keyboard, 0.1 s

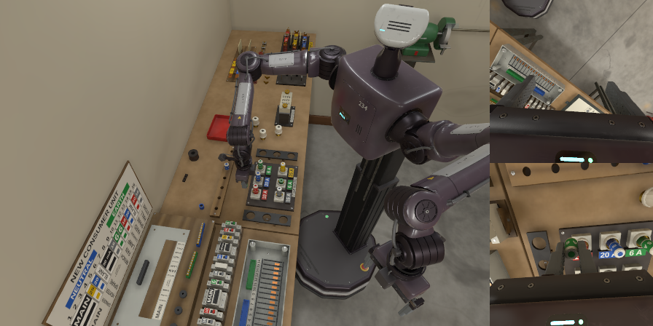R -57 1122 813, -1 100 0, 18 1 98, 20. L 284 779 260, 0 100 0, 43 0 -90, 110. Base. Camera 1249, -4 77 63, 100 5 0

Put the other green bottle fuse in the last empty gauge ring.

R> d23 r5 w9 x10
